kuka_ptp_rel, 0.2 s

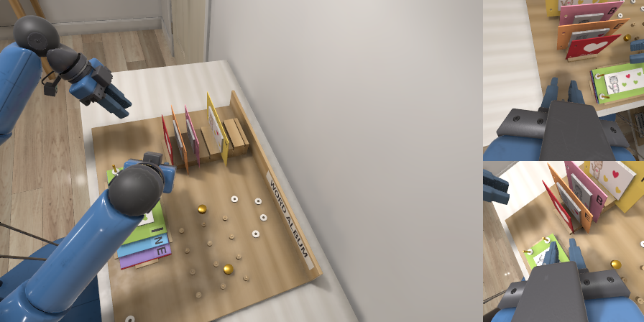R joints -27 8 114 28 -90 -29, 463 95 108, 21 64 -74, 91 -40 -8, 24. L joints 27 -9 141 26 -105 -34, 415 282 124, 54 -20 -82, -34 -94 0, 24. Torso joints 622. Base. Camera 444 -284 692, 30 49 -82, 93 -34 14

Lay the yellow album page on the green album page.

R: PTP_REL {A1 8.15, A2 2.74, A3 -7.77, A4 13.28, A5 3.91, A6 -13.52}
L: PTP_REL {A1 -0.11, A2 -0.01, A3 0.04, A4 -0.08, A5 0.01, A6 0.07}
